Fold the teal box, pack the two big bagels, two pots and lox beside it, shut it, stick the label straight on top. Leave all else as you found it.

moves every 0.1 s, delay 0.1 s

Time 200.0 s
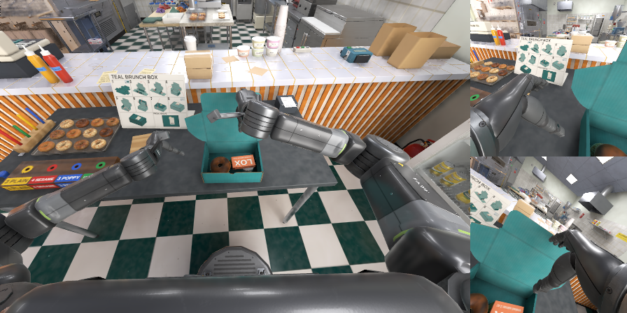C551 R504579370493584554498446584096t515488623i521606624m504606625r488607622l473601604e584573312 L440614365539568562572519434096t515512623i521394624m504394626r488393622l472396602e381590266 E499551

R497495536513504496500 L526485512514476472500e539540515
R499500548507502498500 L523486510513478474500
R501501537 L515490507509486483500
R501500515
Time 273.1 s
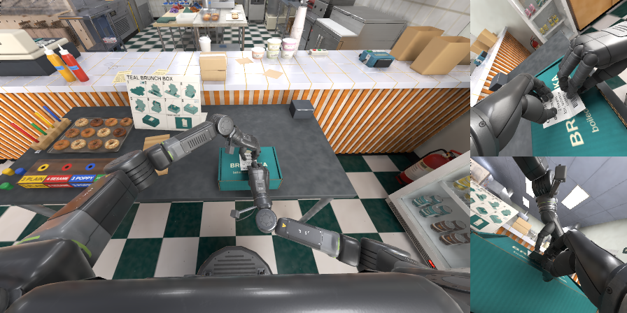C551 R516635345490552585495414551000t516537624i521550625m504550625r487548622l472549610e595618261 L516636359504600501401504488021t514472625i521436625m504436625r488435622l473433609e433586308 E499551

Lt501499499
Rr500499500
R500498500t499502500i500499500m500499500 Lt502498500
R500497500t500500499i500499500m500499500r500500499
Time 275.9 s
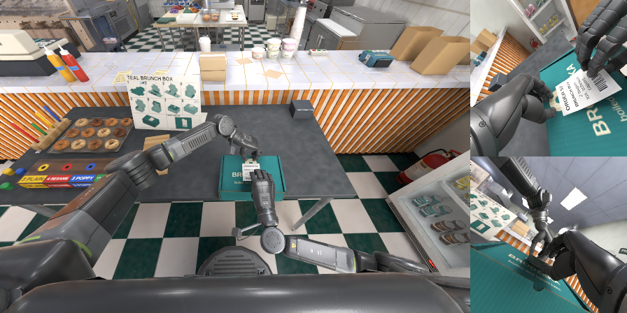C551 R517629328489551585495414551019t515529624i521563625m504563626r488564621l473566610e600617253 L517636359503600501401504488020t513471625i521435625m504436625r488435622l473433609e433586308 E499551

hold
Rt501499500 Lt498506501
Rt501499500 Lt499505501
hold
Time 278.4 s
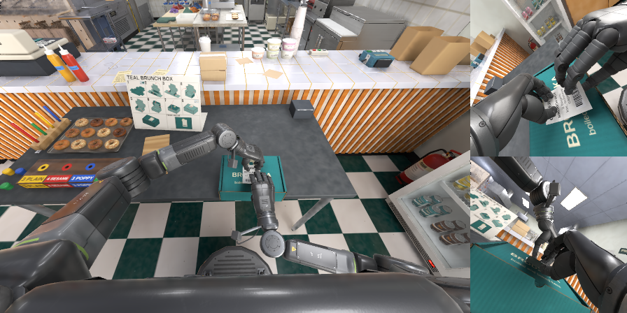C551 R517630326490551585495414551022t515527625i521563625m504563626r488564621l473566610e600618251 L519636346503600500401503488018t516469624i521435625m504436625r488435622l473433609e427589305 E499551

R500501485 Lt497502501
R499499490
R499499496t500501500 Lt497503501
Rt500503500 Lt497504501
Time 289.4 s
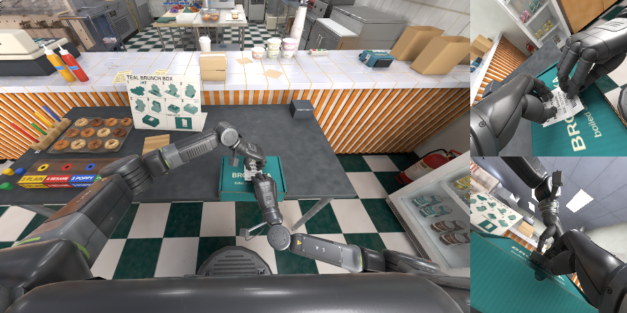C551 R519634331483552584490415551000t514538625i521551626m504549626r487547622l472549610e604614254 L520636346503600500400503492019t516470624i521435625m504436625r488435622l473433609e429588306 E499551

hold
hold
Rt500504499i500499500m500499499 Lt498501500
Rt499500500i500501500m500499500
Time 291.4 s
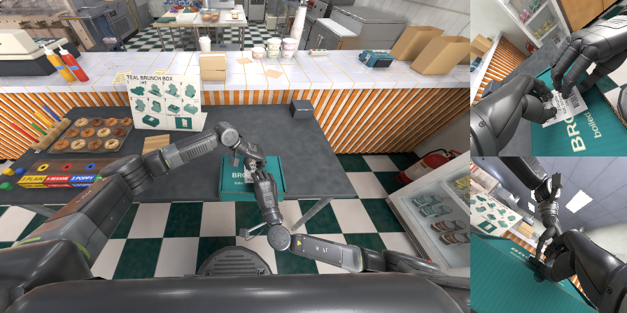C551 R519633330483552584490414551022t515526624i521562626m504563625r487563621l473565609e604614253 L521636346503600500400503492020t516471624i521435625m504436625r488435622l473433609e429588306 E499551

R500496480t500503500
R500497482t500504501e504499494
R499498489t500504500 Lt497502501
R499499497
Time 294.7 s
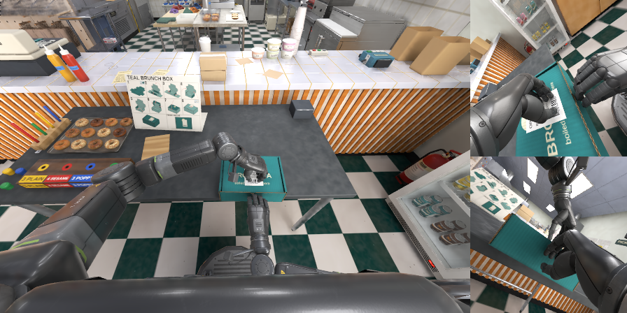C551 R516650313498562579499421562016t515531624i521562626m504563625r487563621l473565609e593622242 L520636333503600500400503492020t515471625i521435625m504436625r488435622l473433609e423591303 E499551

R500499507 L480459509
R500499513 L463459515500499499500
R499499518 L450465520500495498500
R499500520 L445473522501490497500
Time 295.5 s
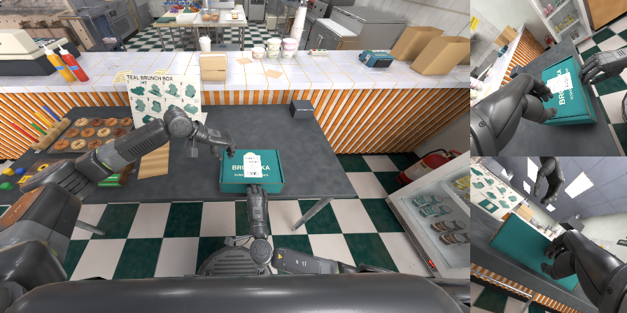C551 R516650324498562579498421562016t515531624i521562626m504561625r487563621l473565609e592623247 L488615346510599505406511467020t515471625i521435625m504436625r488435622l473433609e399581296 E499551

R500500512 L441489524503476494500e463489468
L445490522503477494500
Rm500502501 L464494514502485496500
R501499500
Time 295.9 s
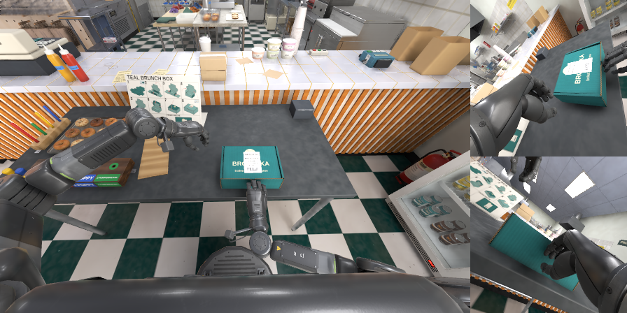C551 R516650329498562579498421562016t515531624i521562626m503563625r487563621l473565609e591623251 L464611356516598513424521439020t515471625i521435625m504436625r488435622l473433609e383577281 E499551

L500499501
hold
hold
hold
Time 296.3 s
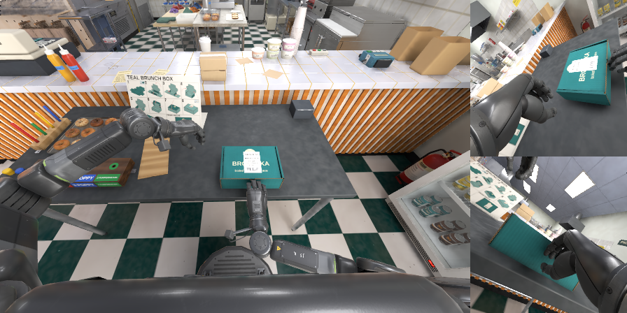C551 R516650329498562579498421562016t515531624i521562626m504563625r487563621l473565609e591623251 L464610356516598514424521438020t515471625i521435625m504436625r488435622l473433609e383577281 E499551

hold
L502499501
hold
Rm501501500
hold
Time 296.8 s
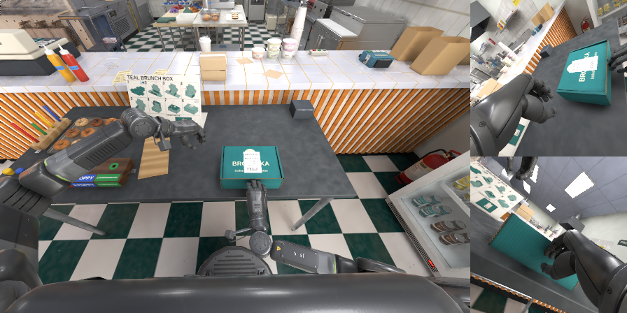C551 R516650329498562579498421562016t515531624i521562626m505562625r487563621l473565609e591622251 L464610356516598514424521438020t515471625i521435625m504436625r488435622l473433609e383577281 E499551

hold
Rm500501501
R503496495t500494500i500506500m500507501r500506500l500506500 L514503503499505501500
R508489487500499500500t500489500i500511499m500514500r500511500l500511500 L537509509498513504500
R518482484499498500500t500484500i500516499m500517499r500512500l500513500 L557514514498520506500
R530477488498496500500t500483500i500517500m500516500r500514501l500516500 L565516517498522506500
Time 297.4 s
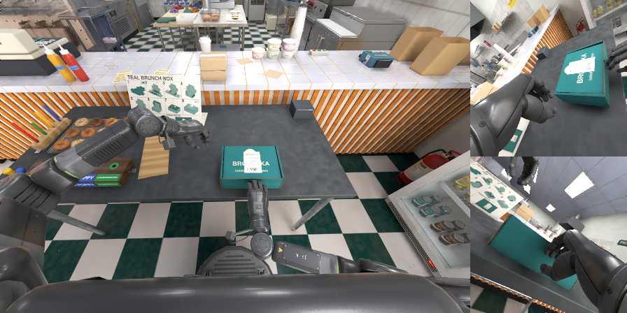C551 R518647325498562579498421562032t515524624i521570625m505572625r487571621l473573609e597620248 L473613359515598510417518447020t515471625i521435625m504436625r488435622l473433609e394579291 E499551

R539472495497494500500t500484500i500515500m499513500r500515500l500512500 L566516517498523506500
R543470498497493500500r500512500e553458501 L565515516498523507500
R544469501497492500500m500504500e554450503 L562516514498522506500
R544470504497493500500e550445502 L558518512498519505500
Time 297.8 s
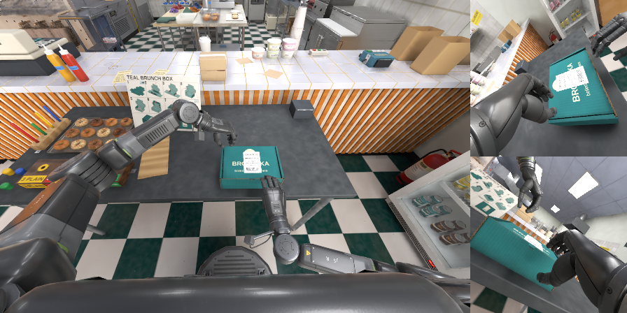C551 R533636323491565576493424564066t515506624i521587625m504587625r487587622l473587609e616605248 L498620365508600503403508476020t515471625i521435625m504436625r488435622l473433609e420580307 E499551

R544471511497494500500 L551522508499513504500
R544472519498495500500 L544524503
R544475526499496499500 L529525499
R544476530499497499500 L512522499
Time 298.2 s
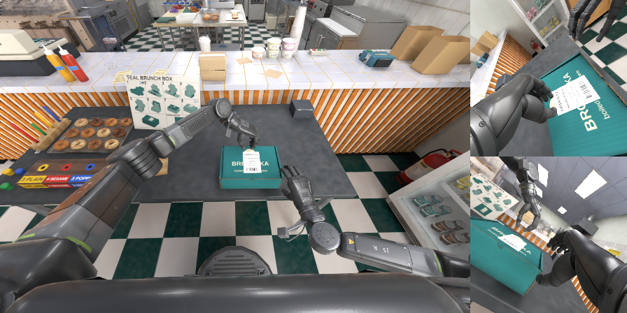C551 R550625329485568572487426566067t515505624i521587625m504588625r487588622l473587609e630582248 L518629367503600500400503491020t515471625i521435625m504436625r488435622l473433609e441581311 E499551

R544477532499498499500 L501517500
R544477531498498500500 L498515500
R545477531498497500500 L499511499
R546476531499497500500 L499506499
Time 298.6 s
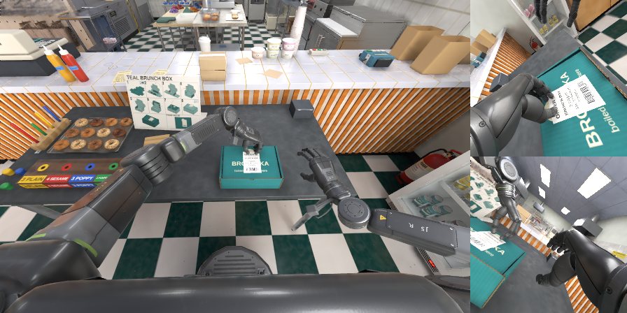C551 R568617341483570570484428568067t515505624i521587625m504588625r487588622l473587609e636564247 L520636368504600500401504490020t515471625i521435625m504436625r488435622l473433609e443583310 E499551

R536482525499498499500 L499505498500501500500t500499499
R519490514
hold
hold
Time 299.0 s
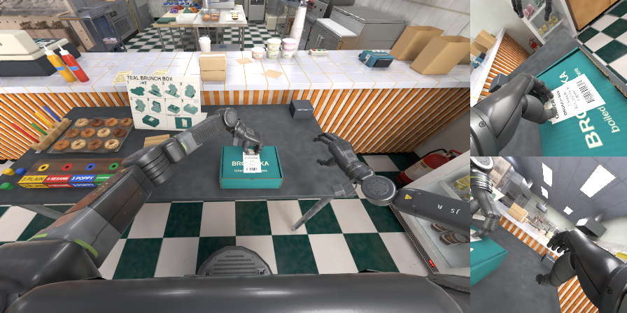C551 R580611350481571568481430568067t515505624i521587625m504588625r487588622l473587609e637558246 L520636368503600501400503491021t515472624i521435625m504436625r488435622l473433609e443583310 E499551

hold
hold
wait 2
R498499499
Lt501498501
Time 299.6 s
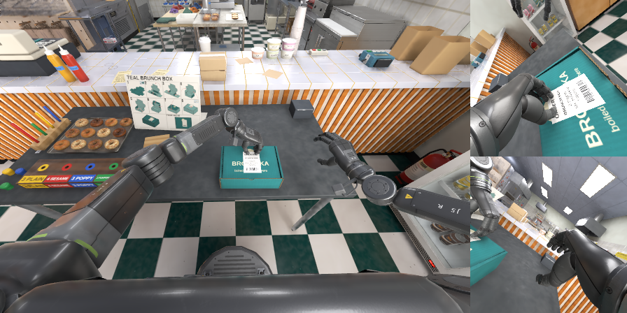C551 R580611350482571568481429568067t515505624i521587625m504588625r487588622l473587609e637558246 L520636368503600501400503491021t515471624i521435625m504436625r488435622l473433609e444583310 E499551

hold
hold
L499505499t501498500
L499503499
L498490499e494494502
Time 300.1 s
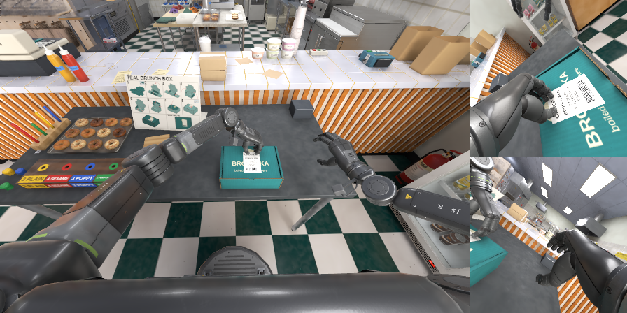C551 R580611349482571568481429568067t515505624i521587625m504588625r487588622l473587609e637558246 L520636368503600501400503491020t515471625i521435625m504436625r488435622l473433609e444583311 E499551

L494475498
L478463495
L461463489500499499500t500501500
L448467486500496498500
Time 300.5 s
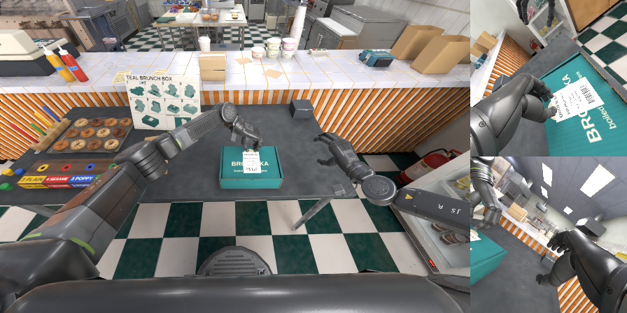C551 R580612349482571568481429568067t515505624i521587625m504588625r487588622l473587609e636558246 L514626366503600501400503491019t516470625i521435625m504436625r488435622l473433609e432579310 E499551

L445471486500491497500
L442478488501484496500e436498478
L441484490502479495500e435498470
L439488490502476493500
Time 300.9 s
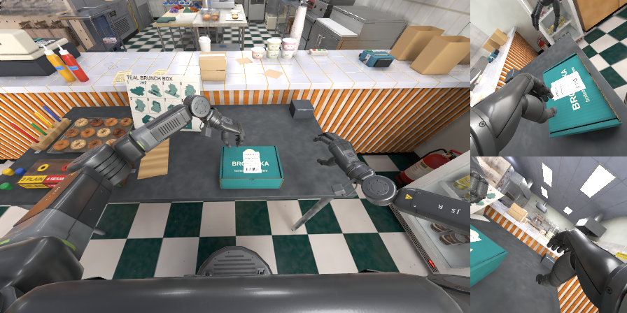C551 R580611349482571568481429568067t515505624i521587625m504588625r487588622l473587609e637558246 L493616362507600503403508476020t515471625i521435625m504436625r488435622l473433609e407579302 E499551

L439488490503474493500
L439489490503474493500
L443488491503476493500
L463493494501485496500
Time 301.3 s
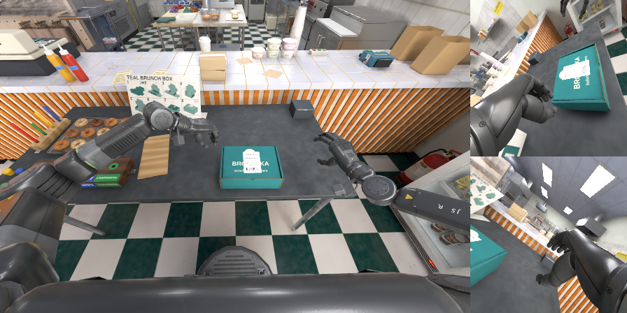C551 R580611349482571568481429568067t515505624i521587625m504588625r487588622l473587609e637558246 L469612358515598512419519444020t515471625i521435625m504436625r488435622l473433609e385578284 E499551

L485497498500494498500
hold
hold
hold
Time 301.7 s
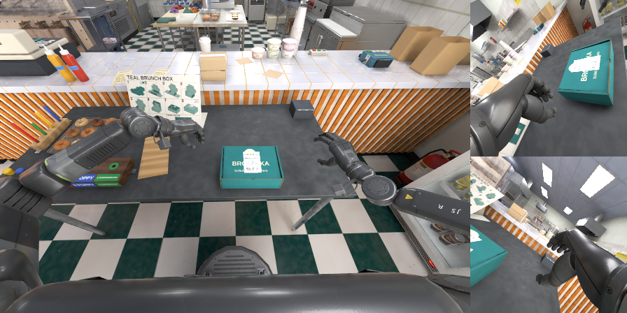C551 R580611349482571568481429568067t515505624i521587625m504588625r487588622l473587609e637558246 L463610358516598514425521437020t515471625i521435625m504436625r488435622l473433609e383577281 E499551

hold
L499499499
L498499499
L498499499
hold
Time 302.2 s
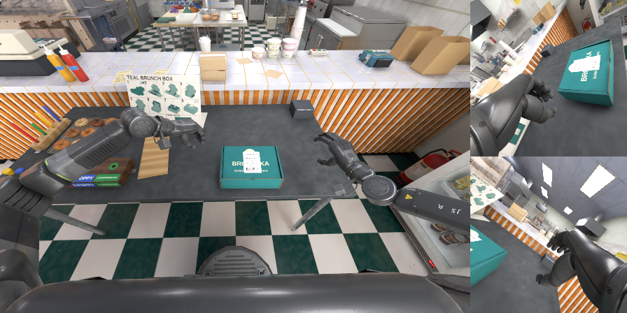C551 R580611349482571568481429568067t515505624i521587625m504588625r487588622l473587609e637558246 L463610358516598514425521437020t515471625i521435625m504436625r488435622l473433609e383577281 E499551

hold
Lt500505500i500495500m500494500r500495500l500495500
Lt500511500i500490500m500489500r500489500l500489500
Lt500516500i500485500m500485500r500489500l500485500
Lt500517499i500484500m500484500r500487500l500485500
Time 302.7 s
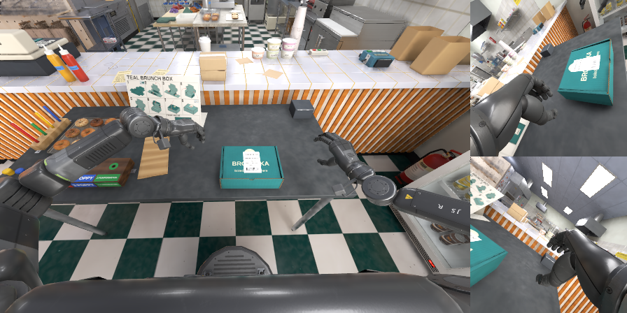C551 R580611349482571568481429568067t515505624i521587625m504588625r487588622l473587609e637558246 L463610357516598513425521437039t515480625i521426626m504426625r488426622l473422610e383577281 E499551

Lr500488500
Lt500506500l500495500
hold
hold
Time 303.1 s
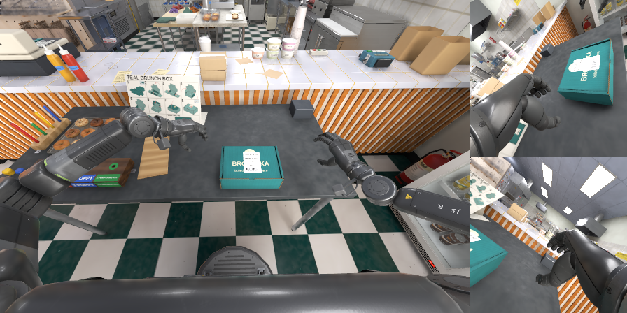C551 R580611349482571568481429568067t515505624i521587625m504588625r487588622l473587609e637558246 L463610357516598513425521437062t515492624i521415625m504415625r488414622l472412610e383577281 E499551

hold
hold
Ll500499500
hold
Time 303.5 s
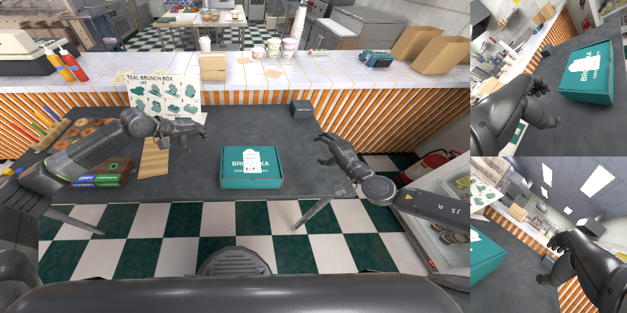C551 R580611349482571568481429568067t515505624i521587625m504588625r487588622l473587609e637558246 L463610357516598513425521437062t515492625i521415625m504415625r488414622l472412610e383577281 E499551

hold
Ll500498499
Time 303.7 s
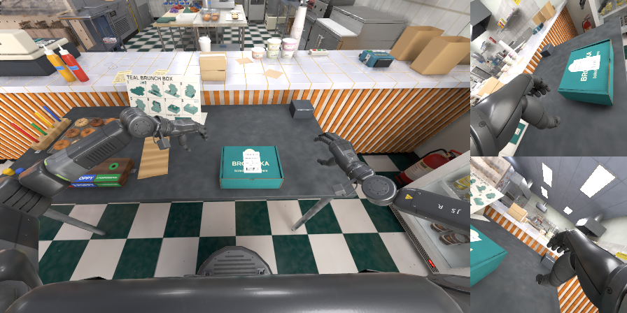C551 R580611349482571568481429568067t515505624i521587625m504588625r487588622l473587609e637558246 L463610357516598513425521437062t515492625i521415625m504415625r488414622l473412610e383577281 E499551

hold
Ll499498499
hold
Ll499497499
Ll499497499
done
